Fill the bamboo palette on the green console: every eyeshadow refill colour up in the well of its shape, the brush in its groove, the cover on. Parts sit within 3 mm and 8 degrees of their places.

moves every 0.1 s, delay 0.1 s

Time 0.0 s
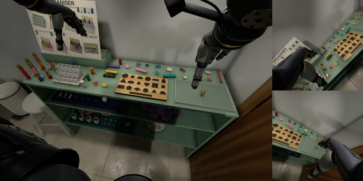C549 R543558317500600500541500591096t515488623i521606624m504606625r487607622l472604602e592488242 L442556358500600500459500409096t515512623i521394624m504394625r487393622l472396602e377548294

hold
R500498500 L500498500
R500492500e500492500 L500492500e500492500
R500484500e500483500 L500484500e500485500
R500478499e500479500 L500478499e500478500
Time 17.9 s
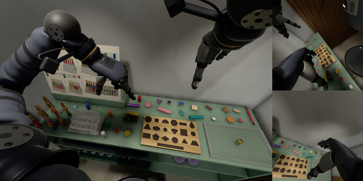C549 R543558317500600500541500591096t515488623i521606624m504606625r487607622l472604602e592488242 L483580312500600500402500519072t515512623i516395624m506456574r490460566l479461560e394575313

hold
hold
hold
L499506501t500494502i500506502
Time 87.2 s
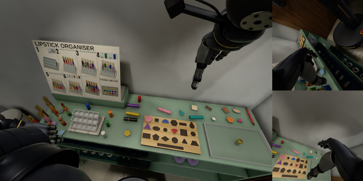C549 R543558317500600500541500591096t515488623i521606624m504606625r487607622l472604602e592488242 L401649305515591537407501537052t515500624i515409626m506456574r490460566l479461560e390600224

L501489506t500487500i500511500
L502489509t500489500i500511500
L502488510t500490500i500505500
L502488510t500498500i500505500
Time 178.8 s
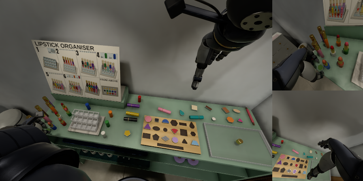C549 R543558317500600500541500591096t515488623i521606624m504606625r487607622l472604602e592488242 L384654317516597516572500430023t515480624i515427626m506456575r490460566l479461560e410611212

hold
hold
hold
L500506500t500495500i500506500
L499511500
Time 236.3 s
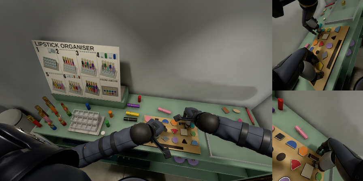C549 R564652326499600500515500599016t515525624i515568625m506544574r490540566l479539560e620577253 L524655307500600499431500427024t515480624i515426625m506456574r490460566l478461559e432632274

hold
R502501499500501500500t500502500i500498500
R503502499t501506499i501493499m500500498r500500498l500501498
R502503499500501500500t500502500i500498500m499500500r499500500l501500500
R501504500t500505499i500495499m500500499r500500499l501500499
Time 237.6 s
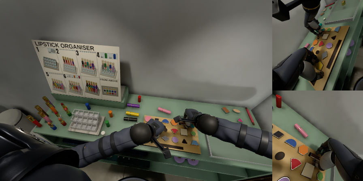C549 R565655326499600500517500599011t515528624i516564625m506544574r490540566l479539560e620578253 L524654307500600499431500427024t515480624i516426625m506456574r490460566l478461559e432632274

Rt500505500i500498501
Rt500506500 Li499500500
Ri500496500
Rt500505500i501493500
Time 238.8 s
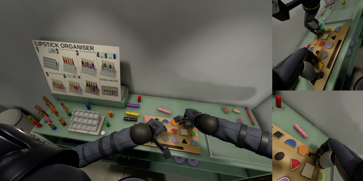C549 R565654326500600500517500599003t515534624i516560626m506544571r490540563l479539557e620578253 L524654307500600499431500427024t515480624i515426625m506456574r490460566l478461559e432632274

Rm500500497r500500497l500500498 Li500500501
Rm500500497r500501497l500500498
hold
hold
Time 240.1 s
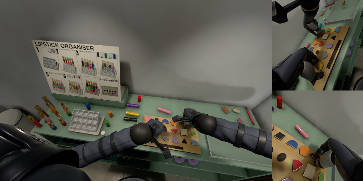C549 R563654326500600500517500599003t515534625i516560626m507544565r490542558l478541553e619578254 L524654307500600499431500427024t515480624i515426625m506456574r490460566l478461559e432632274

R498502500
hold
hold
R500500500500500500500
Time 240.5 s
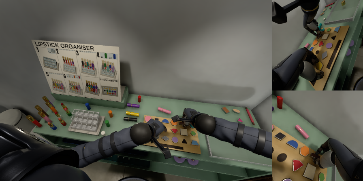C549 R563654326500600500517500599003t515534625i516560626m507544565r490542558l478541553e619579254 L524654307500600499431500427024t515480624i515426625m506456574r490460566l478461559e432632274

hold
Li500500501
hold
Rt501505499i500496499
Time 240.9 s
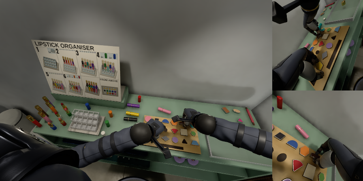C549 R563654326500600500517500599003t515534625i516560626m507544565r490542558l478541553e619578254 L524654307500600499431500427024t515480624i515426625m506456574r490460566l478461559e432632274

R499501500t500501500i500499500
R498502500t500499500i500501500
Rt500498500i500503500
Rt500496500i500504500
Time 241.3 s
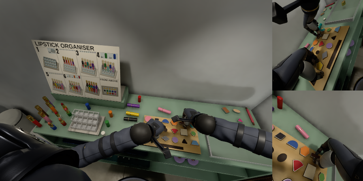C549 R563654326500600500517500599004t515533625i516561626m507544565r490542558l478541553e619579254 L524654307500600499431500427024t515480624i515426626m506456574r490460566l478461559e432632274

Rt501494500i500506500m500500501r500500501l500500501
Ri499505500m500499505r500499504l501498503 Li500500499
Rt501495500i499505500r500499505
Rm500500504r500499505l501498503
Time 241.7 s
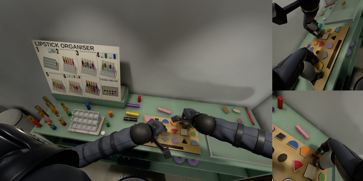C549 R563654326500600500517500599010t515530625i516565625m507544567r490541560l478540554e619579254 L524654307500600499431500427024t515480624i515426626m506456574r490460566l478461559e432632274

Rm500501504r500499503l500500502
Rt500498500m500500502r500500502l500500502
R500501499i499500500m500500504r500500502l500501503 Li500500501
R500499499t500504499i500497499m500500502
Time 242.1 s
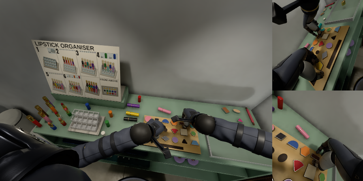C549 R562654326500600500517500599013t515528624i515567625m507544572r490540564l479539557e619579254 L524654307500600499431500427024t515480624i515426625m506456574r490460566l478461559e432632274

R501496500t500508498i501493498m500500499r500500498l500501499
R501493501i501494499m500500497l501500497
Rt500505499m500500497r500500497l501500497
Rt500496501i500504501m499500502r500500502l500499502
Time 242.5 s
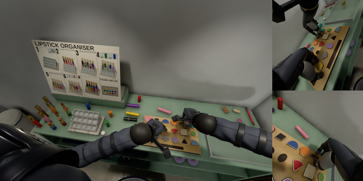C549 R563653326500600500517500599004t515533623i516562624m507543572r490540564l478540558e619578254 L524654307500600499431500427024t515480624i515427626m506456574r490460566l478461559e432632274

R500500500i499504501m499500502r500500502l500500502
Rl500500502
Rt500497501m500500502r500500501l500500501e500503498 Li499499500
Re499515492
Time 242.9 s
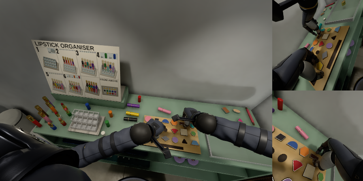C549 R563653326500600500517500599009t515530624i515565625m506543573r490540565l479539559e619578254 L524654307500600499431500427024t515480624i515427626m506456574r490460566l478461559e432632274

R500500500m500500501e498525487
Re497528484
Re494528485 Li500499499
Re493527485
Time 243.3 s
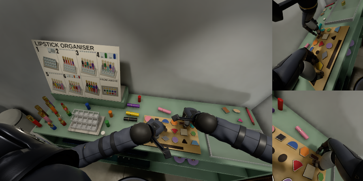C549 R562652326500600500517500599011t515528625i515565625m506543574r490540566l478539559e618587249 L524654307500600499431500427024t515480624i515426626m506456574r490460566l478461559e432632274

Re491527486
Re489527486
Re487527486 Li500501501
Re489521489
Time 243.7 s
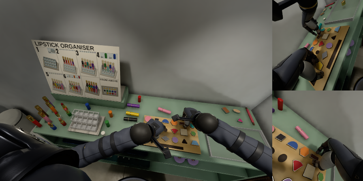C549 R563653326500600500517500599011t515528625i515565625m506543574r490540566l478539559e615599243 L524655307500600499431499427024t515480624i515425625m506456574r490460566l478461559e432632274

hold
hold
R501499501500499500500t500499500i500501500
R506495501500498500500t500493500i500507500
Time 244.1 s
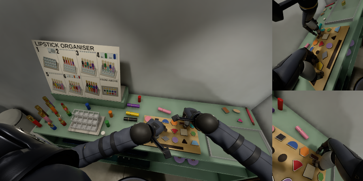C549 R563653326500600500517500599011t515528625i515565625m506543574r490540566l478539559e612604240 L524654307500600499431500427024t515480624i515426626m506456574r490460566l478461559e432632274

R514492501500496499500i500507500
R527492502500492498500
R539494502500488497500
R547495503500486496500
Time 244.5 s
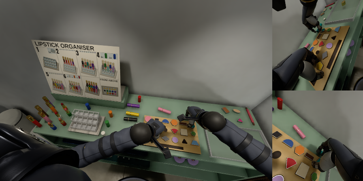C549 R569650326502600500510500600021t515522625i515572625m506543574r490540566l478539559e616600238 L524654307500600499431500427024t515480624i515426626m506456574r490460566l478461559e433632274

R550497503500485496500 Li500501499
R551499503500484496500
R551500503500484496500
R551501503501485496500
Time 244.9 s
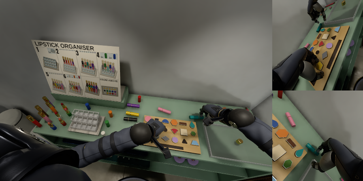C549 R591649328508600500487501599021t515521625i515572625m506543574r490540566l478539559e624590231 L524655307500600499431500427024t515480624i515427625m506456574r490460566l478461559e432632274

R551502503502485496500
R551502503502484496500
R551503503501484496500 Li500500501
R550504503502484496500
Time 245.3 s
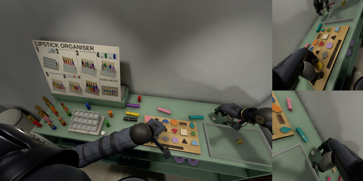C549 R614649329513599505464500593021t515521625i515572625m506543574r490540566l478539559e628584229 L524655307500600499431500427024t515480624i515427625m506456574r490460566l478461559e432632274

R549505503502484497500
R546507503502485497500
R540508503502487497500 Li500499500
R529509501502491497500
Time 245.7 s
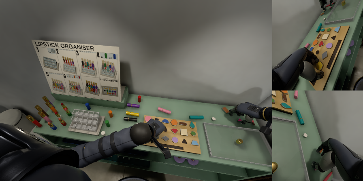C549 R636652331516598511444500583021t515521625i515572625m506543574r490540566l478539559e626585234 L524654307500600500431500427023t515480624i515427626m506456574r490460566l478461559e432632274

R517508501501494498500
R508505500 Li499498500
hold
hold
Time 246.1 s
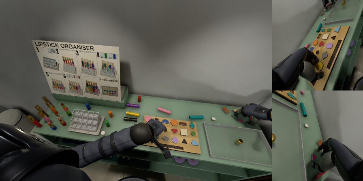C549 R644655332517598514436500577021t515521625i515572625m506543574r490540566l478539559e623587240 L524654307500600499431500427024t515480624i515427625m506456574r490460566l478461559e432632274

R500500500
R500501500t500505500i500496500
R500506500t500506500
R500511499501499499500t500506500i500496500
R499508499t500505500i500495500
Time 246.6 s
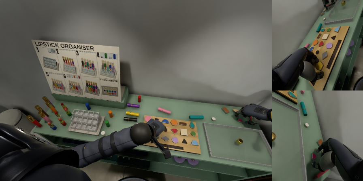C549 R644656332517598514436500577017t515525625i515570625m506543574r490540566l478539559e623587240 L524654307500600499431500427024t515480624i515426625m506456574r490460566l478461559e432632274

R499503499500500500500t500505500
Rt500504500i500495500
R500500500t500504500i500495500
Rt500501500i500499500
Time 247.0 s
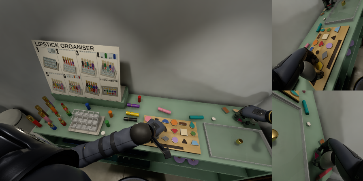C549 R644658331518597515435500576009t515530625i515565626m506543574r490540566l478539559e622589240 L524654307500600499431500427024t515480624i515426625m506456574r490460566l478461559e432632274

Rt500505499i500496499m500500499r500500499l501500499
Rt501507498i501494498m500500497r500500497l501500497
Rt501508498i501492498
R499499500m500500497r500500497
R495494498t500507498m500500497r500500497l501500498
R490489496m500500497l501501498
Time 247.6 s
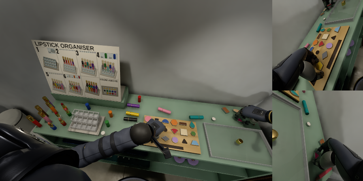C549 R644658331517597515435500576007t515532625i516564625m506543571r490540563l479539557e622588240 L524654307500600499431500427024t515480624i515426625m506456574r490460566l478461559e432632274

R478487492500498500500m500500497r500500497l500501498e512491479
R465487488500497500500
R457491485500497500500m500500497r500501498l500501498
R454495484500497501500
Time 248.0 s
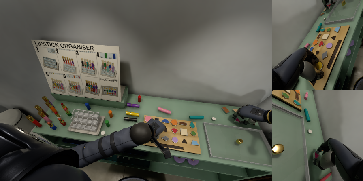C549 R635652328518597515434500575007t515532624i516564625m506543568r490540560l479540554e627585231 L524654307500600499431500427024t515480624i515426625m506456574r490460566l478461559e432632274

R452497484500497501500 Li501500500
R452499483500497501500m500501499r500501499 Li500501500
R452500484500496500500
R452500484499496500500
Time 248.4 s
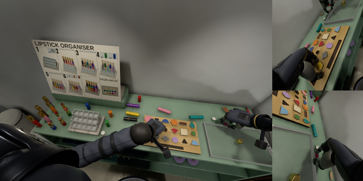C549 R614651321517597516431500572007t515532624i516564625m506544565r490541559l479541553e629583221 L524654307500600499431500427024t515480624i515426625m506456574r490460566l478461559e432632274

R452500484499497501500
R452500483500497501500
R452500483500497500500e499502498
R452500484500496500500
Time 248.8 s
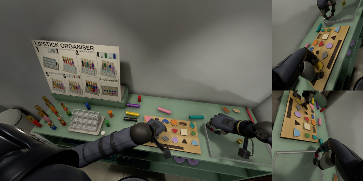C549 R593651313516597516427500568008t515532624i516564625m506544565r490541558l479541553e630584218 L524654307500600499431500427024t515480624i515426625m506456574r490460566l478461559e432632274

R452500485500496501500
R453501484500497501500
R456501484500497500500
R462501487500497500500
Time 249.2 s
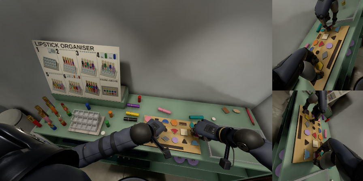C549 R572651306515597517423500564008t515532624i516564625m506544565r490541558l479541553e628588219 L524655307500600499431500427024t515480624i515426625m506456574r490460566l478461559e432632274

R474504492
R487507495
R495505498
hold
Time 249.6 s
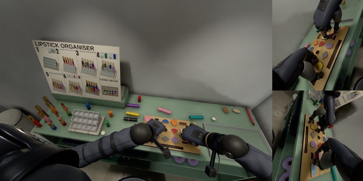C549 R560653302514597518422500562008t515532624i516564625m506544565r490541558l479541553e625593221 L524655307500600499431500427024t515480624i515426625m506456574r490460566l478461559e432632274

hold
R501500499
R501501498
R500503499
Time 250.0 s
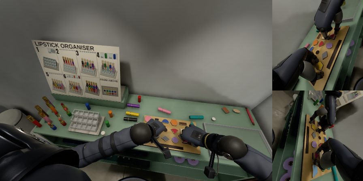C549 R560654302514597518422500562008t515532624i516564625m506544565r490541558l479541553e625594221 L524655307500600499431500427024t515480624i515426625m506456574r490460566l478461559e432632274

R500503500
hold
hold
Rt501504499i500497499
Rt501500500i500499500
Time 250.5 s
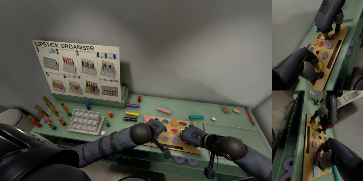C549 R559654301514597518422500562008t515532624i515564625m506544565r490541558l479541553e625594221 L524655307500600499431500427024t515480624i515426625m506456574r490460566l478461559e432632274

Rt500498500i500502500
Rt500497500i500503500
Rt500496500i500504500
Ri500504500
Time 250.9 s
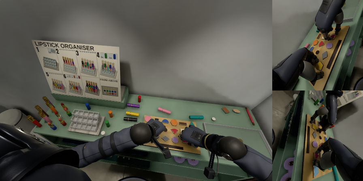C549 R560654301514597518422500562011t515529624i515566625m506544565r490541558l479541553e625594221 L524655307500600499431500427024t515480624i515426625m506456574r490460566l478461559e432632274

Rt500497500
Rt500497500i500503500
R499500501
Rt500499500
R499497501
